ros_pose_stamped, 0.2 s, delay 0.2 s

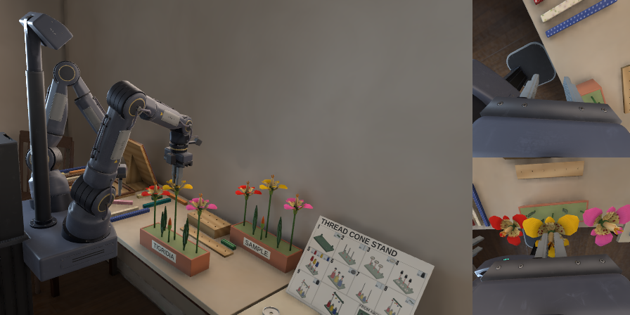R 397 -197 321, 1 3 -100, 5 -100 -3, 11. L 301 119 182, 0 0 -100, 86 -50 -1, 50. Base. Camera -552 -1445 925, 68 67 -30, 72 -69 8
right_pose: {position: {x: 0.3973, y: -0.1972, z: 0.3206}, orientation: {x: -1.000, y: -0.026, z: -0.004, w: 0.016}}
right_gripper: {position: 0.0110}
left_pose: {position: {x: 0.3012, y: 0.1193, z: 0.1822}, orientation: {x: -0.867, y: -0.499, z: 0.001, w: 0.002}}
left_gripper: {position: 0.0501}
base: {forward: 0.0000, left: 0.0000, turn_left: 0.000}

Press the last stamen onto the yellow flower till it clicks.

right_pose: {position: {x: 0.3973, y: -0.1991, z: 0.3229}, orientation: {x: -1.000, y: -0.025, z: 0.003, w: 0.016}}
right_gripper: {position: 0.0000}
left_pose: {position: {x: 0.3024, y: 0.1188, z: 0.1821}, orientation: {x: -0.867, y: -0.499, z: 0.001, w: 0.003}}
base: {forward: 0.0001, left: -0.0001, turn_left: 0.000}
